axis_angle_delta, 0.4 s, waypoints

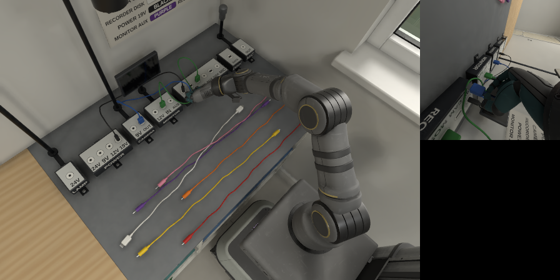R 649 -44 879, 81 -4 -58, 5 100 0, 0, tips 14 30 91, 16 44 93, 6 38 52. Base. Camera 213 326 1655, 29 -34 -90, -69 -72 5

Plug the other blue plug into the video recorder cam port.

position: 1.9 0.1 0.2; rotation: -0.05 -1.00 0.05 0.1; gripper: 0.1; thumb: 0.2 1.3 -0.8; index: 0.3 -1.3 -1.0; middle: 0.0 0.0 0.0
base: 0.0 0.0 0.0
